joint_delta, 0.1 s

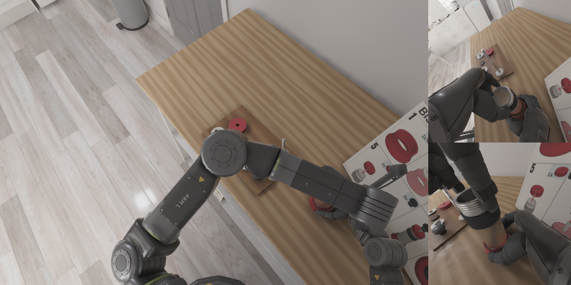R joints 71 14 -63 74 -91 48 -151, 555 126 883, -39 66 -64, 86 51 1, 57, tips 16 10 124, 24 80 126, 7 84 125, -10 43 56, -22 41 51. L joints 126 11 -113 78 97 -111 155, 549 130 1002, 18 2 -98, 11 -99 0, 32, tips 15 -13 125, 15 -77 126, 6 -44 74, -10 -40 66, -21 -39 59. Torso joints 207. Base. Camera 224 -10 1804, 16 47 -87, 84 -52 -13

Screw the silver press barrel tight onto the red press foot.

R500500500499500501500485t502530495i498485498m499484497r500500500l501500500 L513499483508510517489484t501490498i502510498m500500500r500500499l500500499
